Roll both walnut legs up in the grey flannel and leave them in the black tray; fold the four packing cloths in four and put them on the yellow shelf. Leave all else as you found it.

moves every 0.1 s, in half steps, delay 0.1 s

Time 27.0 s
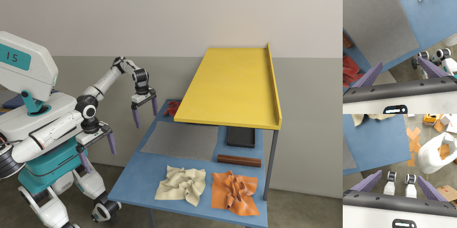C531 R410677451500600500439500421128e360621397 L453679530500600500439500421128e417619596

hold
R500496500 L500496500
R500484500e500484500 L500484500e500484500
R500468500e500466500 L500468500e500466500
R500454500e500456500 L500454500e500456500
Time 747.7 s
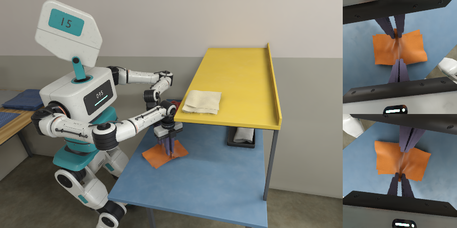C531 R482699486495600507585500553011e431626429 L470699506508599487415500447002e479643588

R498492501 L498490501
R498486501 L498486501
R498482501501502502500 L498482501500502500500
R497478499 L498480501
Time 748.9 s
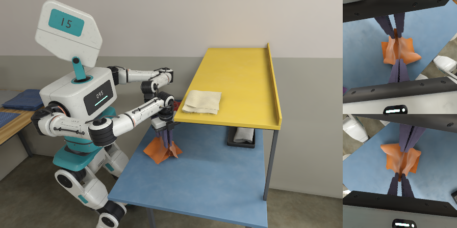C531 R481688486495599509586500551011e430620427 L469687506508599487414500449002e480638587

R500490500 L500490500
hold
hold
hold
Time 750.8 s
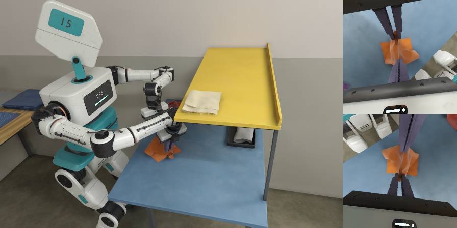C531 R480694487479591535586500551011e429632425 L469687506501600499414500449002e482633579

R500504500 Le500500500
hold
hold
R500500500
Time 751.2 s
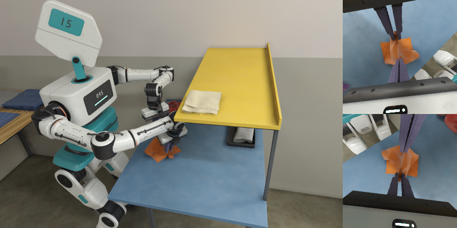C531 R480695487478590538586500551011e429634425 L469688506500600500414500449002e482633579

L499500503502500499524
hold
L500500500500500500500
hold
hold
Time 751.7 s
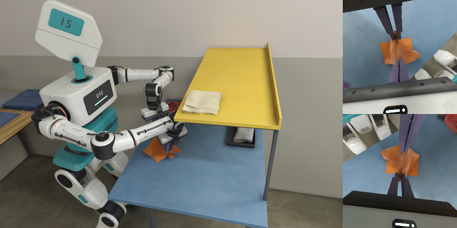C531 R480695487478590538586500551011e429634425 L468688506500600500414500449002e482633579

hold
hold
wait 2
L500498500
L500496500
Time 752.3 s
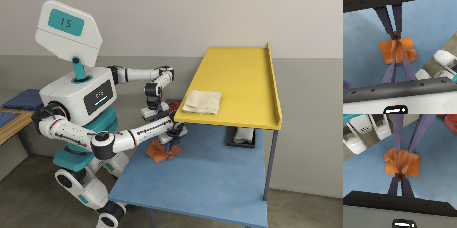C531 R480696487478590538586500551011e429634425 L469688506500600500414500449026e482633579

R502500499497500499500 L499492503499504498500
R502498499495500498500 L499484504497508497500
R501494497492500496500 L501474508495512498500
R501490497492500494500 L500466513493514498500
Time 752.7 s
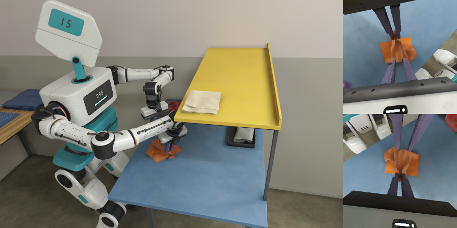C531 R480695487479591536586500551011e429633425 L468686507501600499413501452026e482632580

R499486498492500494500 L499464515492514496500
R499484498490500495500 L500464517492516496512
R501484497490500495500 L503470520493516498500
R500484500492500494500 L508476523495518498500
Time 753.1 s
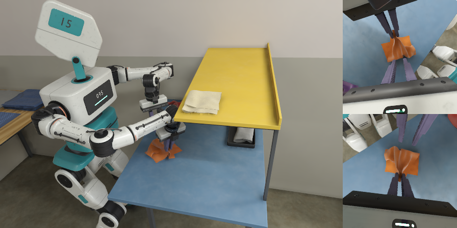C531 R480693487482593531586500551011e429630425 L468679509503600494408500460026e481629586

R499484503492502496500 L511482530497522499500
R496486506492504496500 L515486542498526501500
R493486511492504496500 L522490550498528501500
R490484514492504496500 L525492555497528499500
